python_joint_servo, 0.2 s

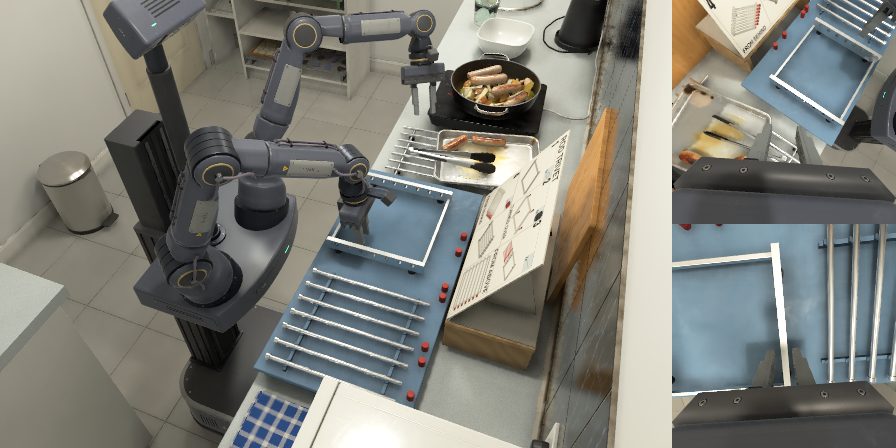R joints -47 35 -8 93 -17 61 49, 414 44 151, 12 0 -99, -1 -100 0, 24. L joints 40 16 9 67 10 89 -94, 451 441 264, 24 -43 -87, -87 -49 0, 34. Torso joints 541. Base. Camera 744 -814 1164, -29 62 -73, 92 38 -5
right.servo_j([-0.829, 0.604, -0.138, 1.632, -0.302, 1.068, 0.861])
right.gripper.move(0.024)
left.servo_j([0.697, 0.280, 0.153, 1.161, 0.181, 1.549, -1.642])
left.gripper.move(0.034)
torso.move(0.541)
base.move(0.000, 0.000, 0.000)

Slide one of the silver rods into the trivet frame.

right.servo_j([-0.740, 0.532, -0.157, 1.763, -0.310, 0.995, 0.777])
left.servo_j([0.696, 0.280, 0.153, 1.161, 0.181, 1.548, -1.642])
